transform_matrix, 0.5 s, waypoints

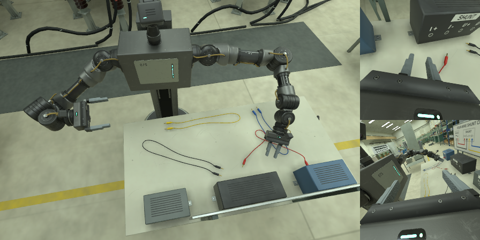R 393 -215 1178, -15 99 -7, 98 13 -16, 110. L 540 570 883, 71 -27 -64, -36 -93 0, 32. Base. Camera 819 74 1828, -49 2 -87, 7 100 -1
right matrix: 0.146 0.979 -0.146 0.393 0.091 0.133 0.987 -0.215 0.985 -0.157 -0.070 1.178; gripper: 0.110
left matrix: 0.601 -0.358 0.714 0.540 -0.233 -0.934 -0.272 0.570 0.764 -0.003 -0.645 0.883; gripper: 0.032
base: 0.000 0.000 0.000

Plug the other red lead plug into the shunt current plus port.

right matrix: 0.146 0.979 -0.145 0.393 0.091 0.133 0.987 -0.216 0.985 -0.157 -0.070 1.178
left matrix: 0.545 -0.547 0.635 0.528 -0.357 -0.837 -0.415 0.462 0.759 -0.001 -0.651 0.859
